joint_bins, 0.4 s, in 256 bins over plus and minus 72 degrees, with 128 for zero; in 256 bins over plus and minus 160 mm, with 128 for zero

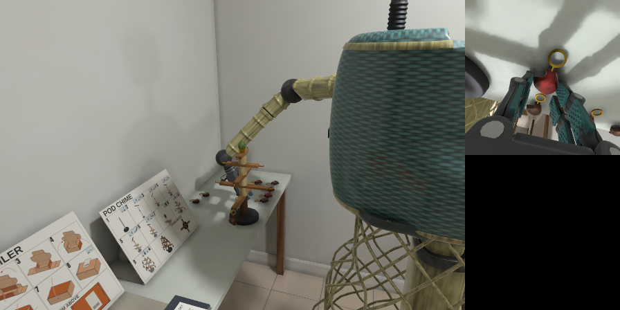R joints 82 42 51 73 112 74 18, 672 -423 29, -50 -3 -86, 8 -100 -1, 38. Torso joints 813. Base. Camera 49 1016 803, 41 -85 -33, -91 -42 -4

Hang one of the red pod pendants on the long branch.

133 130 127 133 127 129 130 82 128 128 128 128
